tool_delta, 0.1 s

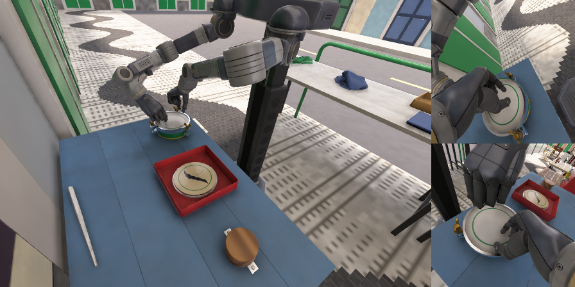R -219 510 783, 22 94 26, 78 0 -63, 13, tips 19 27 123, 16 66 123, 6 44 73, -10 40 64, -22 39 59. L -131 467 811, 0 100 0, 68 0 -73, 6, tips 15 -31 124, 16 -61 125, 6 -44 74, -10 -41 66, -21 -39 59. Base. Camera 577, 4 64 77, 100 -7 0

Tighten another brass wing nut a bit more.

R498499509500500500510t496494501i499507502m500500499l500500500 L503487500500501470501t500500500i500499500m500500499r500500500l500500500 B500500500
